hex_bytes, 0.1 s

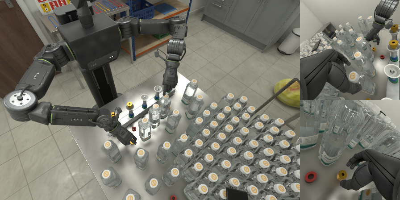R -85 755 279, 9 99 12, 81 0 -58, 37, tips 12 15 105, 20 64 105, 6 64 105, -8 34 55, -18 33 50. L 84 573 469, -14 99 0, 3 0 100, 36, tips 13 -6 104, 12 -73 105, 5 -37 63, -8 -34 55, -18 -32 50. Base. Camera 823, 2 82 57, 100 -3 0

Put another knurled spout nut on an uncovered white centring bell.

7F18198638008008008CD8008008008008008008008008008008008008008008008008008008008008008C0800800800800800800800800800800800800800800800800800800
